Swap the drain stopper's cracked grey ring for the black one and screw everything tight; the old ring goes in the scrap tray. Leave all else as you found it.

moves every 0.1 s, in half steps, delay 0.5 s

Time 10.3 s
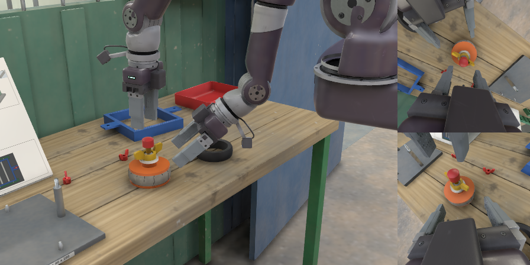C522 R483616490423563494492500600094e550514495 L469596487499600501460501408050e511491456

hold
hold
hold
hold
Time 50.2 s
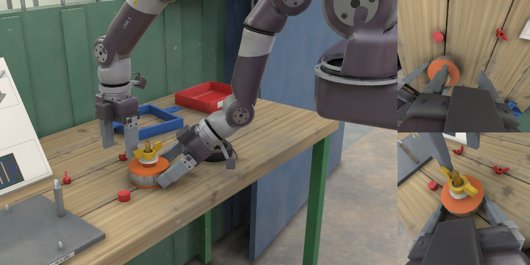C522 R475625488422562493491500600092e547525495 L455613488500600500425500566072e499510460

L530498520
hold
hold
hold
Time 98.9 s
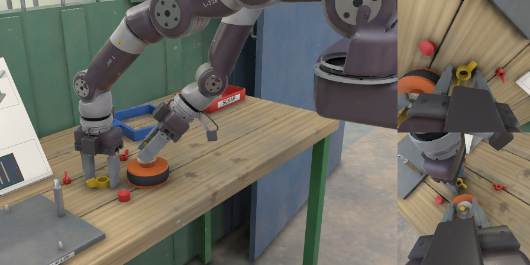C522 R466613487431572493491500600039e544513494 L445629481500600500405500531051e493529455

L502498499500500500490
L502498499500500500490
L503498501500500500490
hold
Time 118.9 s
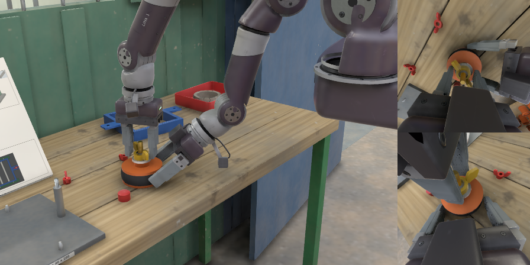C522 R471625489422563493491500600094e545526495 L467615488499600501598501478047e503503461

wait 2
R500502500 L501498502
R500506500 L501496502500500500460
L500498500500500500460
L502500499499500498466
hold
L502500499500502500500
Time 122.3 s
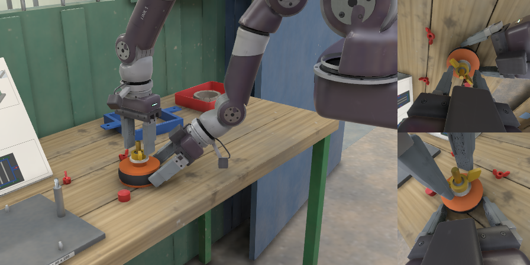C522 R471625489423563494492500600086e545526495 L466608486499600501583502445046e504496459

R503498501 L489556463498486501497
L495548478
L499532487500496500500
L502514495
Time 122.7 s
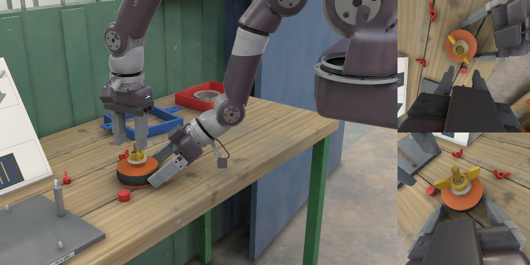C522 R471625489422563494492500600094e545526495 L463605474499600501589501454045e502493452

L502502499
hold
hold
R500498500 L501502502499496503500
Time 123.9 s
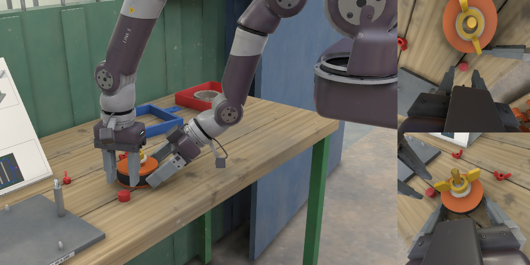C522 R469625489423563494492500600094e544526495 L460621465500600500597500477042e496505449

L501510502
hold
L502498499
R503498501500500500490 L502498499500500500460
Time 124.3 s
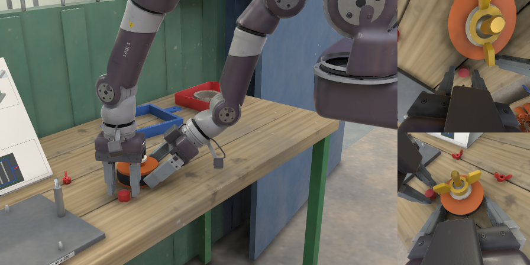C522 R468625489423563494491500600094e544526495 L460628465500600500599500488042e495511449

R503498501500500500485 L502498499500500500460
L503498501501500502460
hold
hold
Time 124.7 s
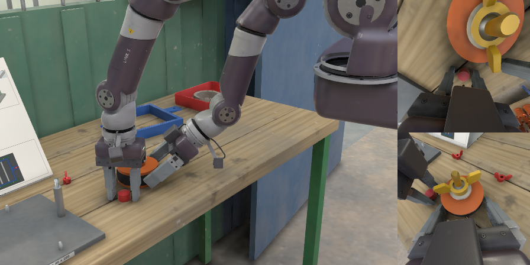C522 R468625489423563494492500600094e544526495 L460629465500600500599500488042e494513449

hold
R501502502 L502484499
R500506500 L503464501
L503440501
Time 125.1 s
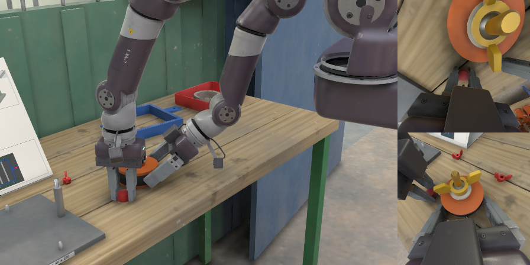C522 R468625489423563494492500600093e544526495 L460629465499600500599501488026e494513449

L503424503499496498500
L503424507499488498500
L505432513499480498500
R503506501 L507446521499474498500
L507458527500468500500
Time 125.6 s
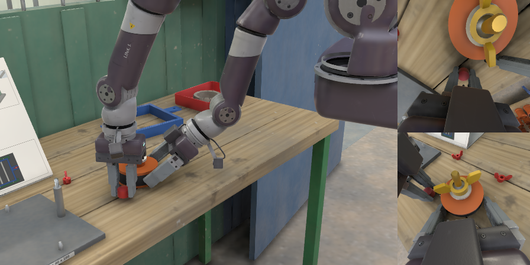C522 R468625489422562494492500600093e544527495 L460624465499600500599501488026e496506449

L509470535500464500500
L509480542502464499500
L511488547502464499500
L514496553502464499500
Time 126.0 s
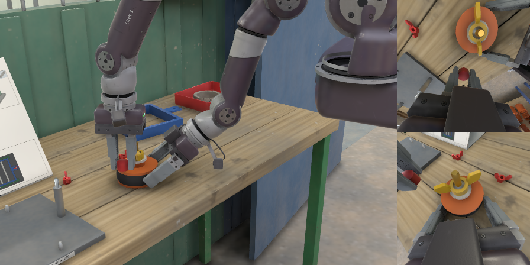C522 R468625489422562494492500600092e544527495 L460608467499600500600501500026e499494449

L513500551500466500500
L511498545500470500500
L510498533502478499500
L507498521503486501500
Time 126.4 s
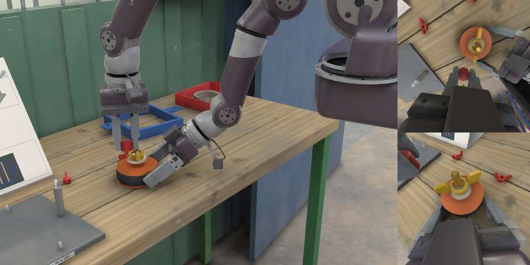C522 R468625489422562494492500600093e544527495 L462603475499600500596501527026e502492454

L504498509
L502498504500498500500
hold
hold
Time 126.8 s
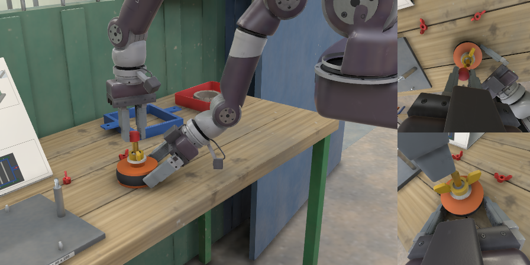C522 R468625489422562494492500600092e544527495 L464603486500600499587501549026e504494459

hold
hold
L500504500
L500510500
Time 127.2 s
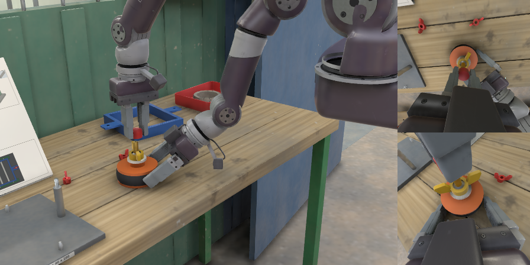C522 R468625489422562494492500600092e544527495 L465602488499600500585501553026e504495460

L497516499
L497518499
L500516500
L503510501
L503504501
hold
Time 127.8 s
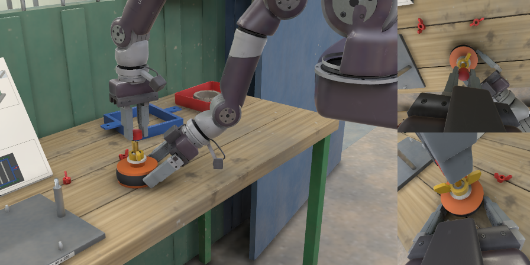C522 R468625489422562494492500600092e544527495 L465604488500600500585500553026e504497460

hold
L504502498500540500500
L504502498500580500500
L504502498498594501500
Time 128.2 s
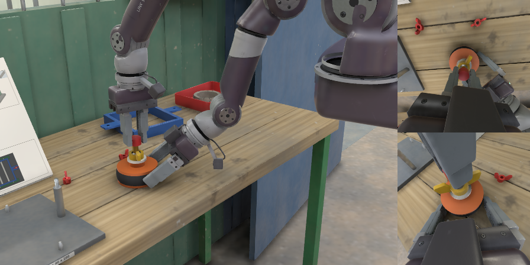C522 R468625489422562493492500600092e544527495 L464607488499600500585501553026e503498460

L504502498498596501500
L502502499496596502500
L502502499496594502500
L502502499498596501500
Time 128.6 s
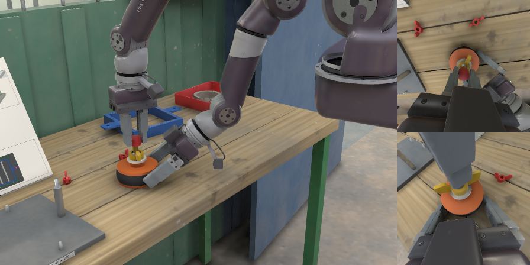C522 R468625489422562493492500600092e544527495 L464607488499600500594501534026e503498460

L502502499498596501500
L502502499498596501500
L502502499498596501500
L502502499498596501500
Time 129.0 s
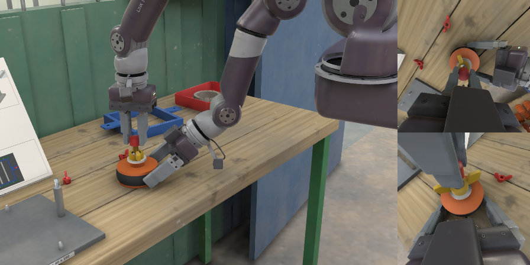C522 R468625489422562493492500600092e544527495 L464607488499600500593501463026e503498460

L502502499496596502500
L502502499496594502500
L502502499497588499500
L503502501497556499500
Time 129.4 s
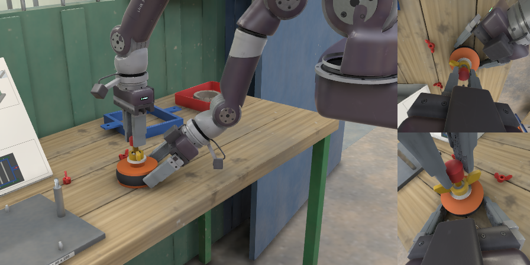C522 R468625489422562493492500600092e544527495 L464607488499600501545501411026e503498460

L503502501498520501511
hold
hold
hold
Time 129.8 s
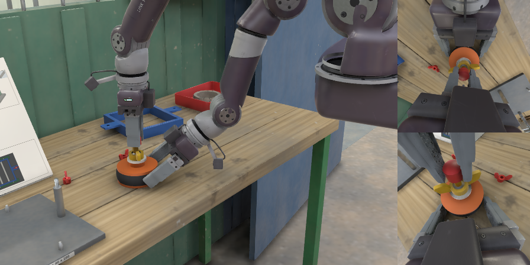C522 R468625489422562493492500600092e544527495 L464607488499600500475500403026e503498460

L502498499500492500500
L500498500500454500500
L500498500502414499500
L502498499502398499500
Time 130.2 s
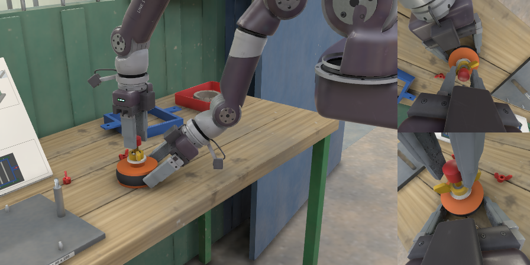C522 R468625489422562493492500600092e544527495 L464608488499600500460500409037e503499461

L502498499502394499500
L502498499500394500500
L502500499500394500500
L501500502503392501500
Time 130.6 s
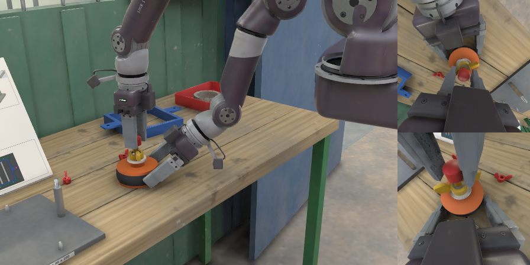C522 R468625489422562493492500600092e544527495 L464608488499600500483500401037e503499460

L500498500503394501500
L502498499502394499500
L502498499502392499500
L500498500500392500500
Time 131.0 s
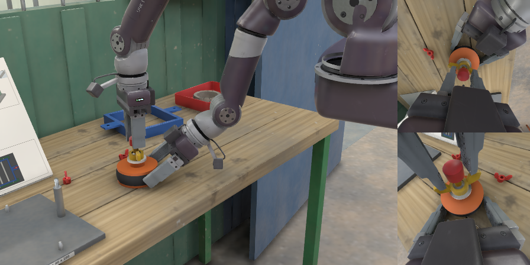C522 R468625489422562493492500600092e544527495 L464608488500600500560500420037e503499461

L500498500500394500500
L503500501502394499500
L503500501502392499500
L502498499502394499500
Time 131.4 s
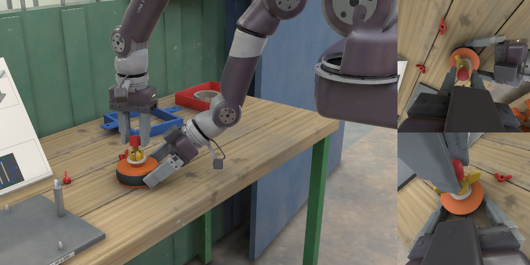C522 R468625489422562493492500600092e544527495 L464608488499600500598501479037e503498460

L500498500503394501500
L500498500501394502500
L502498499502394499500
L502498499502394499500
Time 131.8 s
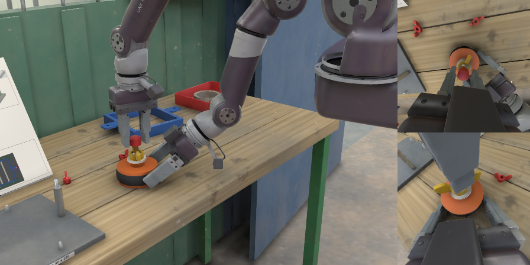C522 R468625489422562493492500600092e544527495 L464608488500600500575500566037e503499461

L502498499502392499500
L501500502503392501500
L500500500501394502500
L502498499502394499500
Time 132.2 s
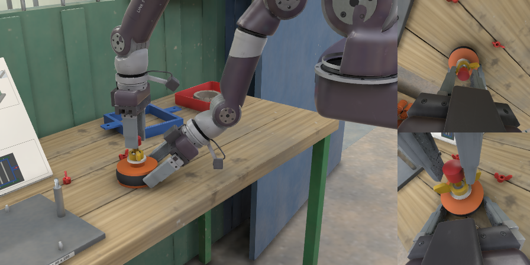C522 R468625489422562493492500600092e544527495 L464607488499600500503500600037e503498460

L503498501502394499500
L502498499502394499500
L500498500503394501500
L500498500501392502500
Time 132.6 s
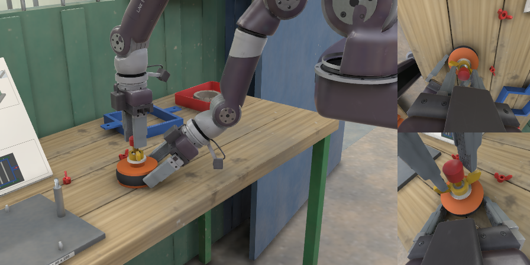C522 R468625489422562493492500600092e544527495 L464608488499600500436500577037e503498460

L503498501500402500500
L503498501500440500500
L500500500500480500500
hold
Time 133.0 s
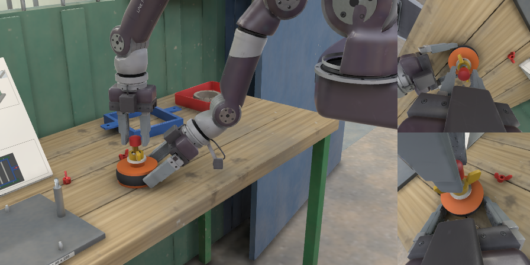C522 R468625489422562493492500600092e544527495 L464607488500600500400500495037e503498460

L502498499500500500463
hold
hold
hold
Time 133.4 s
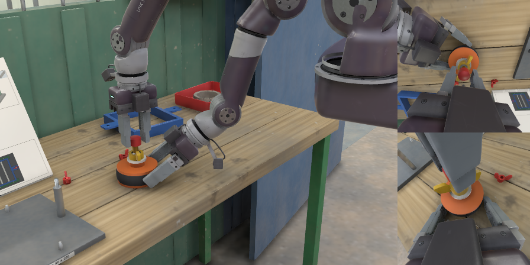C522 R468625489422562493492500600092e544527495 L464607488500600500419499441037e503499461

hold
hold
L503498501500546500500
L503500501498592501500
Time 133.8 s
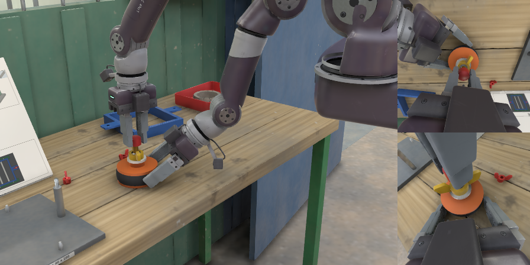C522 R468625489422562493492500600092e544527495 L464607488500600500419500441026e503498460

L502500499498606501500
L502500499498608501500
L503500501498606501500
L503500501498606501500
L502500499498606501500
L502500499498606501500
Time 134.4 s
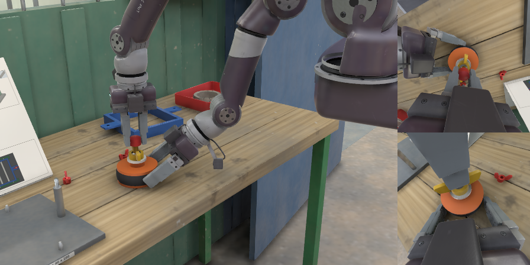C522 R468625489422562493492500600092e544527495 L464607488500600500400500492026e503498460

L503500501498606501500
L503500501498608501500
L502500499498606501500
L502500499496606502500
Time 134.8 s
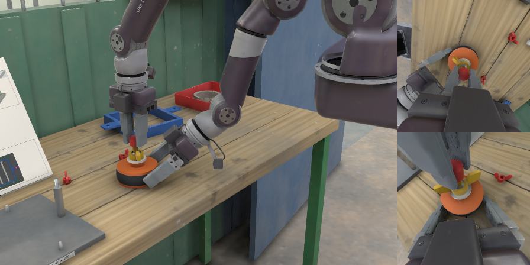C522 R468625489422562493492500600092e544527495 L464607488500600500426499568026e503498460

L502500499496608502500
L502500499496608500500
L502500499496608500500
L502500499496606502500
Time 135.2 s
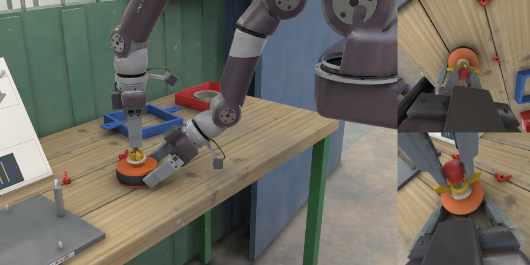C522 R468625489422562493492500600092e544527495 L464608488499600501499499600026e503498460

L502500499498606501500
L502500499496606502500
L502500499496608502500
L502500499498606501500
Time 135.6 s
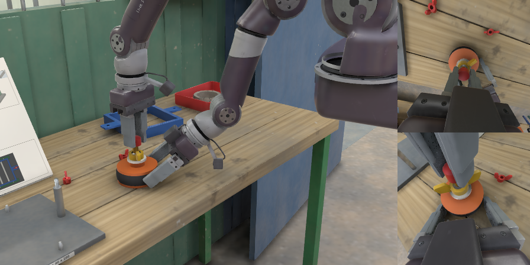C522 R468625489422562493492500600092e544527495 L464608488500600500573500568026e503498460

L502500499498606501500
L502500499498608501500
L503500501498608501500
L502500499498606501500
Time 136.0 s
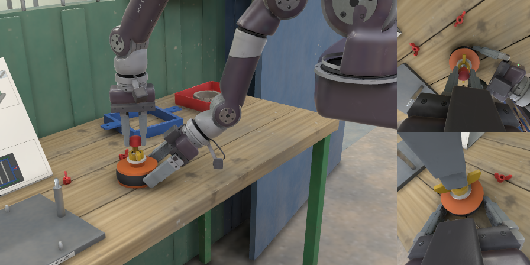C522 R468625489422562493492500600092e544527495 L464608488500600500600500503026e502498460

L502500499498606501500
L502500499498606501500
L502500499498606501500
L502500499498600501500
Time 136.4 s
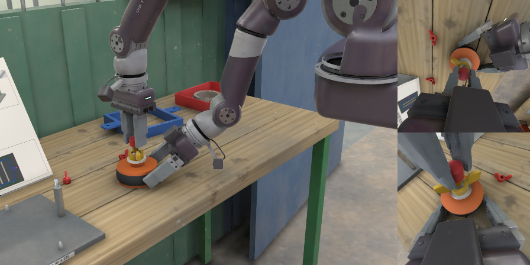C522 R468625489422562493492500600092e544527495 L464608488500600500563500422026e502498461

L502498499498562501500
L502498499498520501511
hold
hold
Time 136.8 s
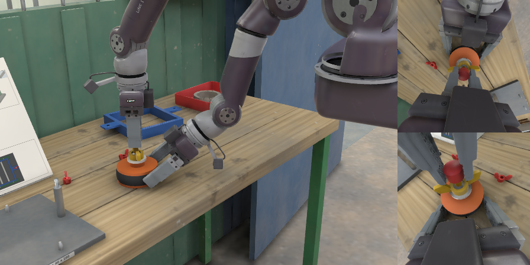C522 R468625489422562493492500600092e544527495 L464608488500600501486501401026e502498460

L501498502
L501500502500492500500
L500498500500454500500
L500498500501414502500
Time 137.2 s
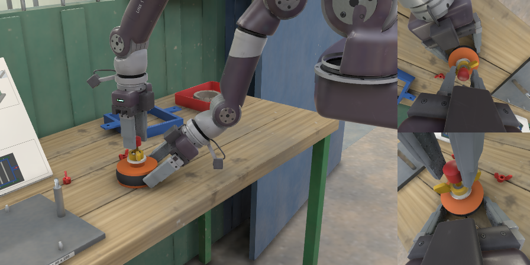C522 R468625489422562493492500600092e544527495 L464608488500600500459500409037e502498461

L500498500501396502500
L502498499502394499500
L502498499502394499500
L502500499502394499500
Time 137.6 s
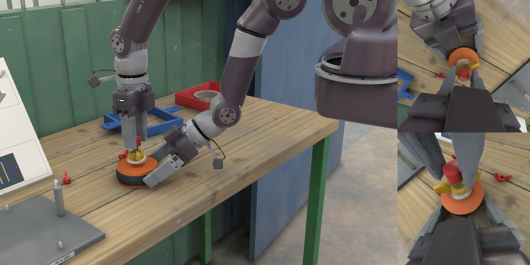C522 R468625489422562493492500600092e544527495 L464608488500600500474500404037e502498461

L501500502503394501500
L500498500501394502500
L502498499500394500500
L503498501502394499500
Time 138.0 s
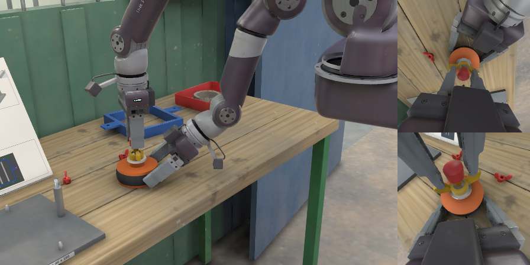C522 R468625489422562493492500600092e544527495 L464608488500600500552500414037e502498461

L501498502502392499500
L502500499502394499500
L502500499502394499500
L500498500502392499500
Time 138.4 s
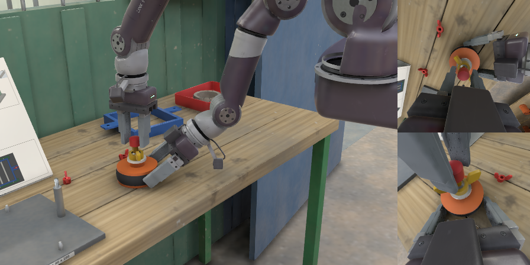C522 R468625489422562493492500600092e544527495 L464608488499600500595501469037e503498461

L500498500503394501500
L502498499501394502500
L502498499502394499500
L503500501502394499500
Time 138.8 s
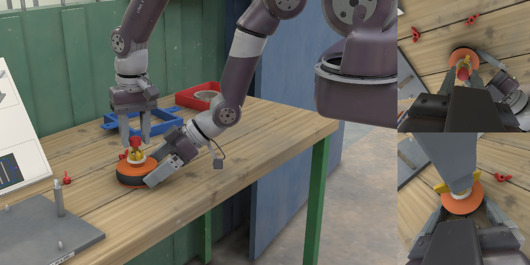C522 R468625489422562493492500600092e544527495 L464608488500600500587500549037e503498461

L500500500502394499500
L500498500502392499500
L502498499503392501500
L503498501501394502500
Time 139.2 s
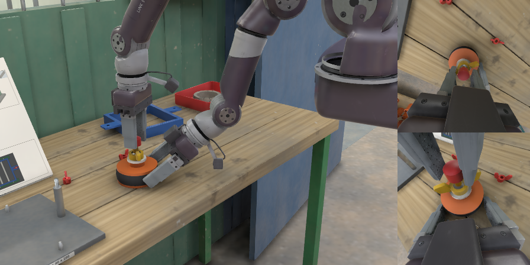C522 R468625489422562493492500600092e544527495 L464608488499600500513500599037e503498461

L503498501500394500500
L500498500502394499500
L500498500503394501500
L502498499503394501500
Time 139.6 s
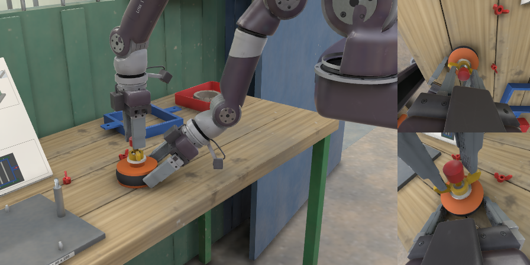C522 R468625489422562493492500600092e544527495 L464608488499600500436500577037e502498461

L502500499502394499500
L502500499502400499500
L500498500500438500500
hold
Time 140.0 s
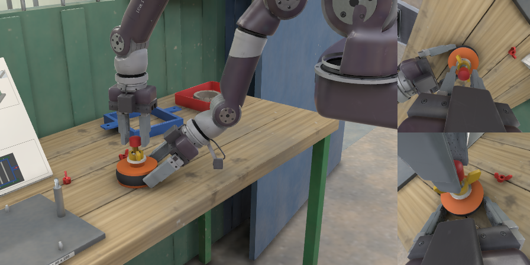C522 R468625489422562493492500600092e544527495 L464608488499600500400499505037e503498461

L503500501500498500500
L503500501501500502463
hold
hold
